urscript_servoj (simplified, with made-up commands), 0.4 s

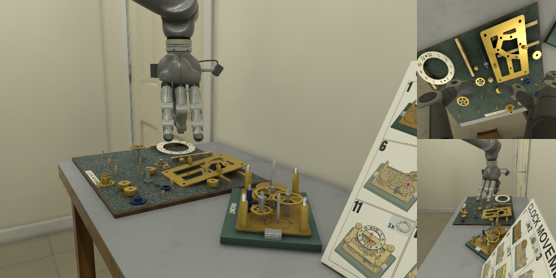R joints -70 68 -63 89 44 77 79, 584 315 104, 0 0 -100, -34 -94 0, 45, tips 0 -35 158, 30 122 160, 0 33 160, -30 124 157. Torso joints 877. Base. Camera 267 -438 267, 45 86 -22, 89 -46 1
servoj([-1.2276, 1.1930, -1.1041, 1.5590, 0.7680, 1.3464, 1.3867])
rq_move(180)
set_thumb([0.000, -0.035, 0.158])
set_index([0.030, 0.122, 0.160])
set_middle([0.000, 0.033, 0.160])
set_ring([-0.030, 0.124, 0.157])
set_torso([0.877])
set_base([0.000, 0.000, 0.0000])

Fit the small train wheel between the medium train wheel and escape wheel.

servoj([-1.3650, 1.1947, -1.0815, 1.5538, 0.7664, 1.3323, 1.4567])
set_index([0.030, 0.126, 0.156])
set_ring([-0.030, 0.124, 0.158])
